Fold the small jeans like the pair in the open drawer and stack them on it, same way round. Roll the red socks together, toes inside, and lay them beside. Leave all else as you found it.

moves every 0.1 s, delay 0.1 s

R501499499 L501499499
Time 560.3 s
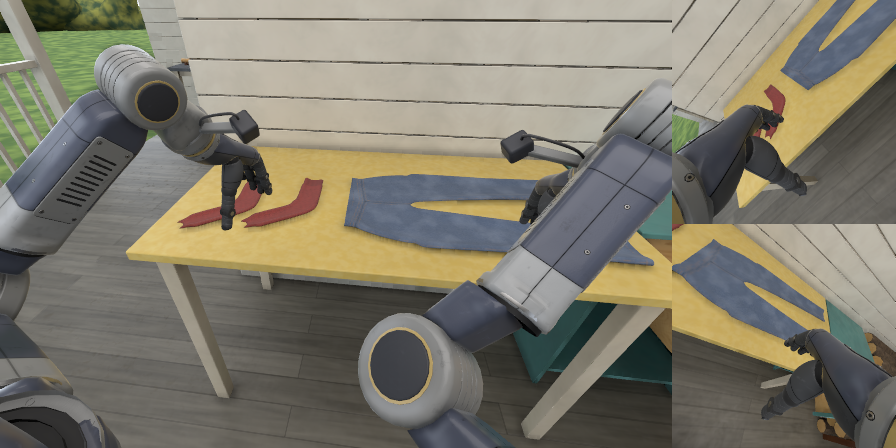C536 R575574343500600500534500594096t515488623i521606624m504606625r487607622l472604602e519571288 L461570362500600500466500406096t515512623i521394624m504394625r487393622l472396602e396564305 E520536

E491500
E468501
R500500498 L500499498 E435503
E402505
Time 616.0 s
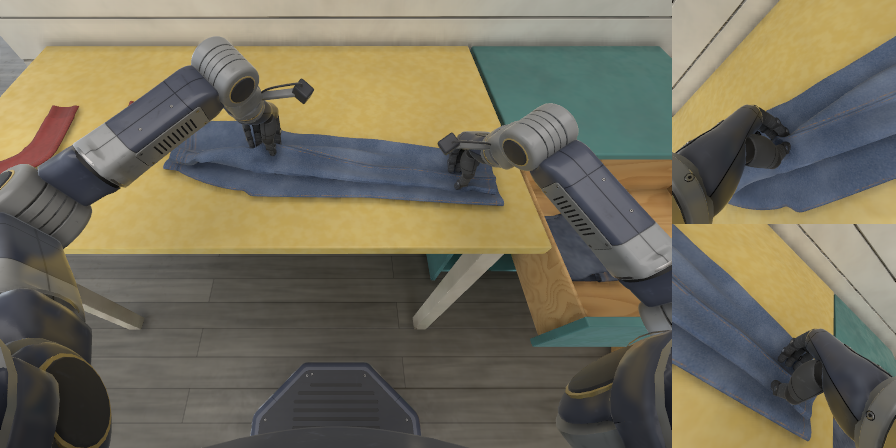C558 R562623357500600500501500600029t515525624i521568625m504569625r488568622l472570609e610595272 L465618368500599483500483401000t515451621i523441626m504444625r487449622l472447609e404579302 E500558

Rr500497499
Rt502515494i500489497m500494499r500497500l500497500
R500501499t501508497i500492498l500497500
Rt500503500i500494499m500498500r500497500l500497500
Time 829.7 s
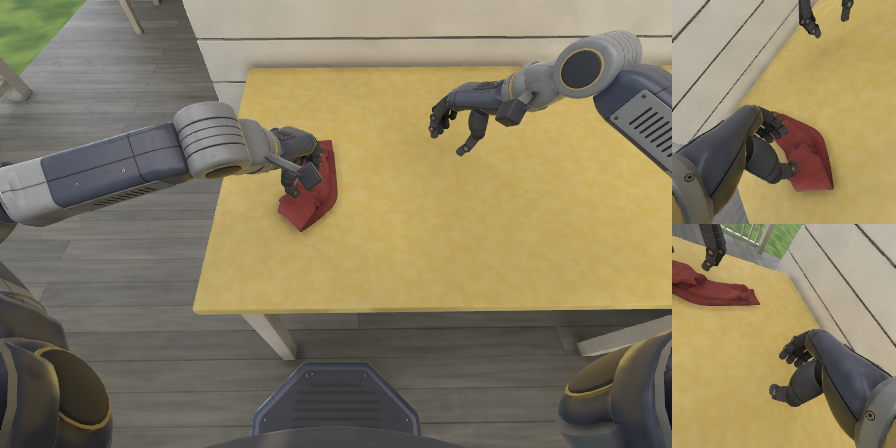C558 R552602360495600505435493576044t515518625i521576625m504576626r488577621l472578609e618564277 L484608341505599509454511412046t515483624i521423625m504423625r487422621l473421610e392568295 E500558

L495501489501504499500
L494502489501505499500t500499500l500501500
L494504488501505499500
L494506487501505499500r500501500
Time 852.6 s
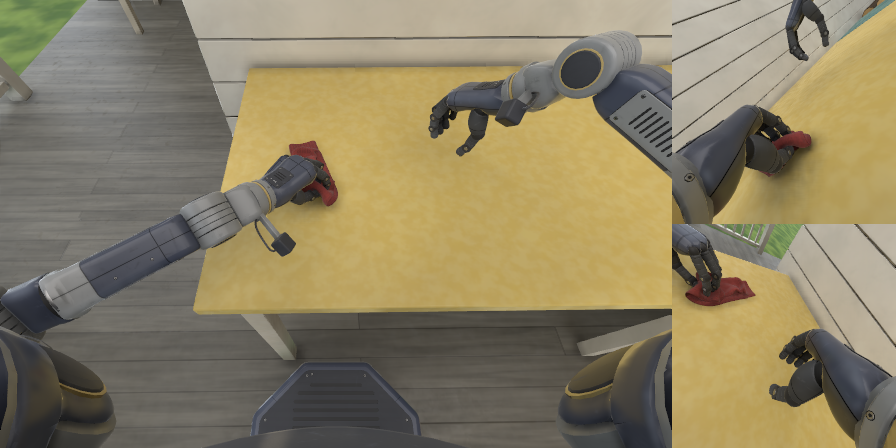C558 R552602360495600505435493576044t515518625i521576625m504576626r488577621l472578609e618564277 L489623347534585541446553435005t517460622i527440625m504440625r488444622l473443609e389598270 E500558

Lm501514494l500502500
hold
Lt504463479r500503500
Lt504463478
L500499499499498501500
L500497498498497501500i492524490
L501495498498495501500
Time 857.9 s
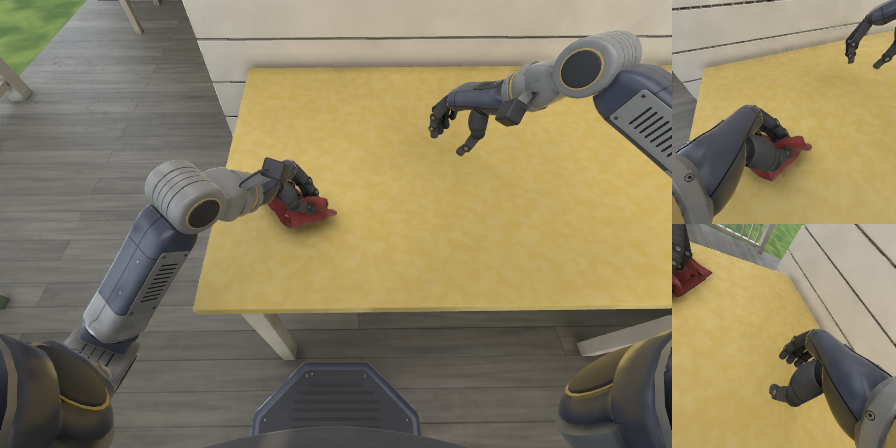C558 R552602360495600505435493576044t515518625i521576625m504576626r488577621l472578609e618564277 L488614331554584497494500400004t513461624i521442626m504441626r487447622l473447609e411620265 E500558

hold
hold
L500501499
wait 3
L497498498
L495495497500501499500
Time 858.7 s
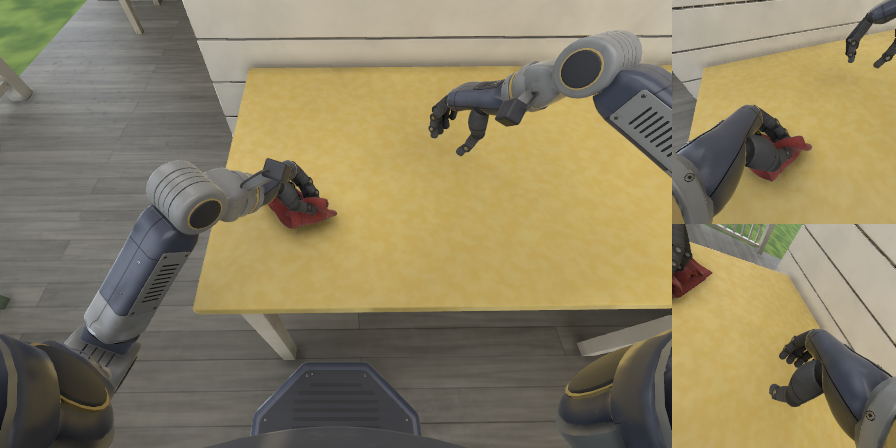C558 R552602360495600505435493576044t515518625i521576625m504576626r488577621l472578609e618564277 L488614331554584497494500400004t513461624i521442626m504441626r487447622l473447609e411620264 E500558

L493493496
L490492495
L487493494500500499500
L485495492499500498500
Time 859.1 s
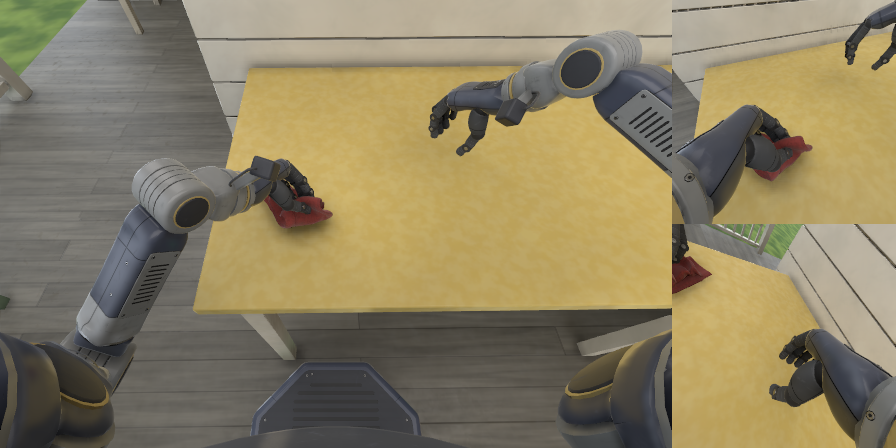C558 R552602360495600505435493576044t515518625i521576625m504576626r488577621l472578609e618564277 L485612330555584497494500400004t513461624i521442626m504441626r487447622l473447609e410620264 E500558

L484498491
L484499490500500499500
L486501491e500503483
L488501492
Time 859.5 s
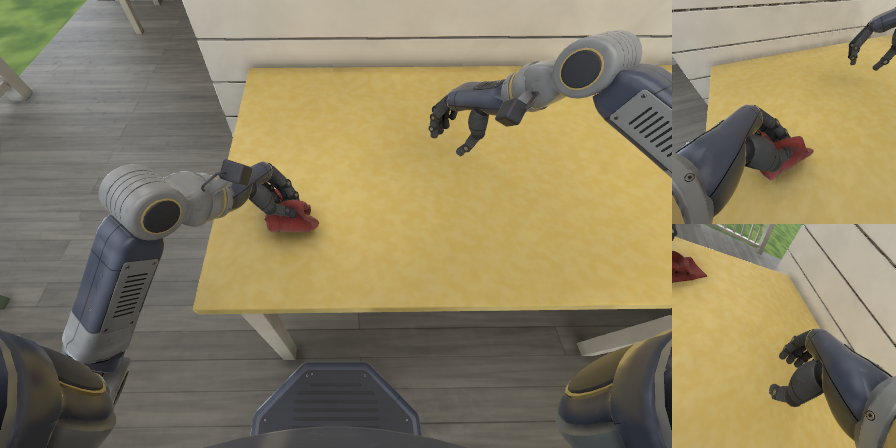C558 R552602360495600505435493576044t515518625i521576625m504576626r488577621l472578609e618564277 L478610326557582496494500400004t513461624i521442626m504441626r487447622l473447609e411622256 E500558

L491501494
L494501495
L497500497
L499499498500501499500
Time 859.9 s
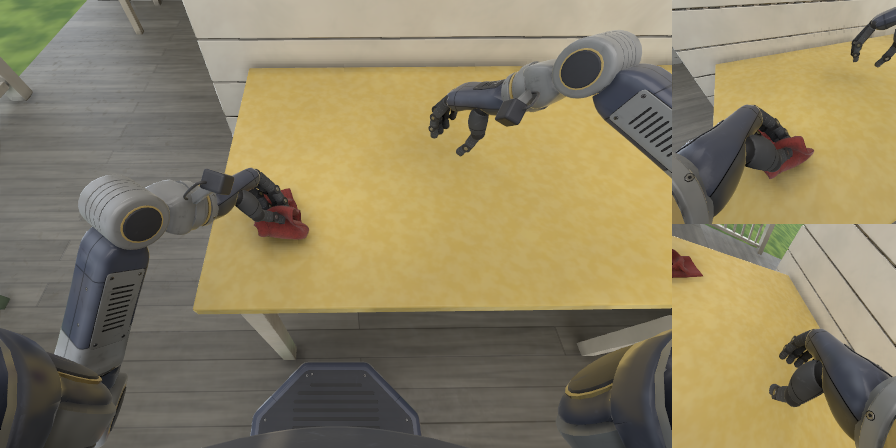C558 R552602360495600505435493576044t515518625i521576625m504576626r488577621l472578609e618564277 L474611324557582496494500400004t513461624i521442626m504441626r487447622l473447609e411623251 E500558

hold
hold
L499500500498499500500
L499500500496498501500
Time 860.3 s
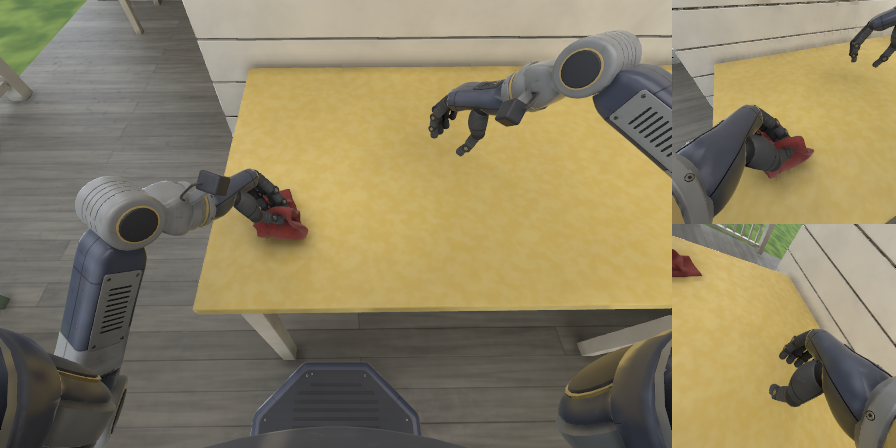C558 R552602360495600505435493576044t515518625i521576625m504576626r488577621l472578609e618564277 L474611324557582496493500400004t513461624i521442626m504441626r487447622l473447609e411623251 E500558

L500501500494498501500
L499502501492498500500
L499502502490498500500
L499501503488497501500
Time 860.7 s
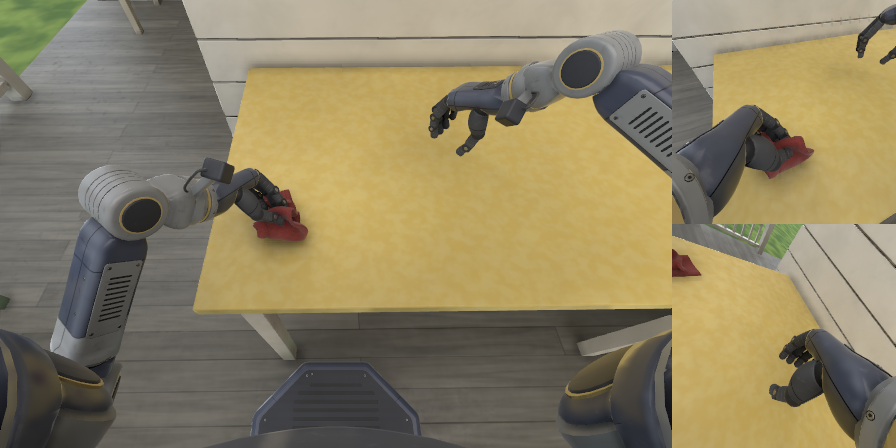C558 R552602360495600505435493576044t515518625i521576625m504576626r488577621l472578609e618564277 L474611324557582490496491401004t513461624i521442626m504441626r487447622l473447609e408621256 E500558

L499502504486496502500
L499503505484496502500
L499503507483496501500
L498503508484497500500
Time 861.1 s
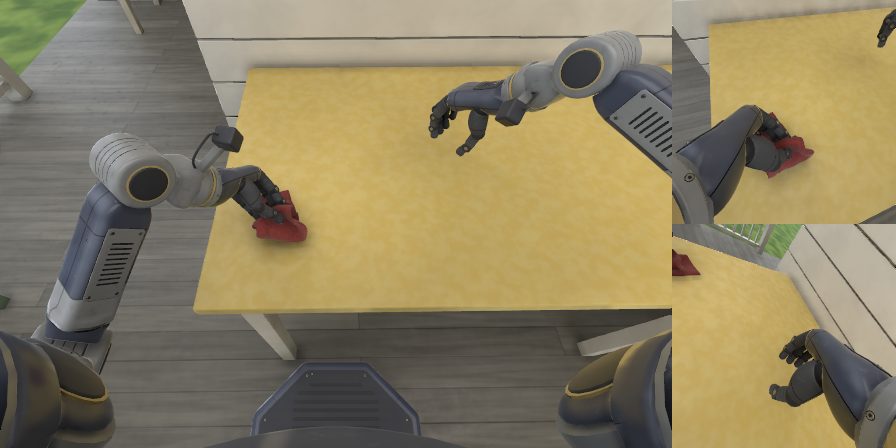C558 R552602360495600505435493576044t515518625i521576625m504576626r488577621l472578609e618564277 L474613325556579476501470405004t513461624i521442626m504441626r487447622l473447609e404615267 E500558

L498503509484497500500
L498504509483497500500e497485522
L498504509483497500500
L497504509484497499500
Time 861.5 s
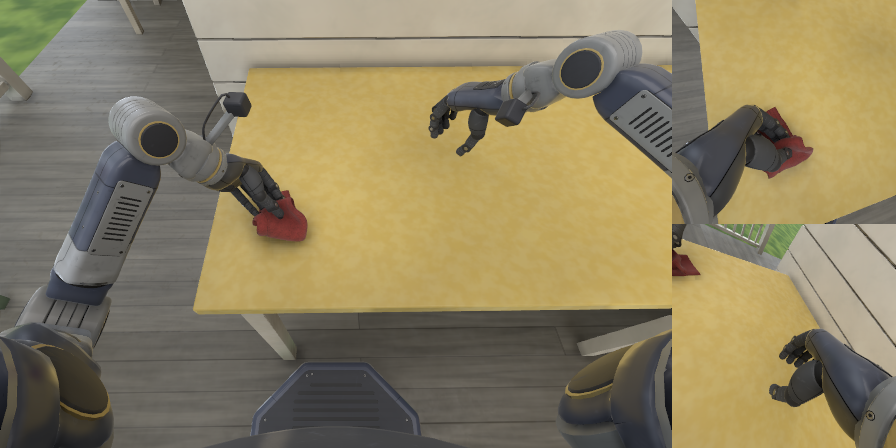C558 R552602360495600505435493576044t515518625i521576625m504576626r488577621l472578609e618564277 L473614329558571459506447416004t513461624i521442626m504441626r487447622l473447609e403608278 E500558

L498504509485498499500e498486517
L499504508487499499500e494482516
L498503506489499500500e497486512
L498503504491499500500e502492509
